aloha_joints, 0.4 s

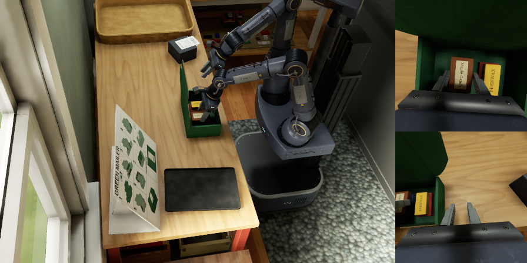R joints -83 13 -66 116 -33 34 40, 462 -154 854, 57 -3 -82, -5 -100 0, 28. L joints -50 34 -33 95 -9 46 23, 513 63 796, 31 -1 -95, -4 -100 0, 55. Torso joints 282. Base. Camera 858 1285 2152, -17 -63 -76, -98 19 6
[-0.866, 0.588, -0.579, 1.656, -0.157, 0.804, 0.399, 0.50, -1.448, 0.221, -1.160, 2.033, -0.569, 0.596, 0.697, 0.26, 0.282, 0.000, 0.000, 0.000]

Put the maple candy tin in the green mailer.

[-0.863, 0.591, -0.578, 1.663, -0.157, 0.793, 0.399, 0.60, -1.448, 0.221, -1.160, 2.033, -0.569, 0.595, 0.697, 0.26, 0.282, 0.000, 0.000, 0.000]
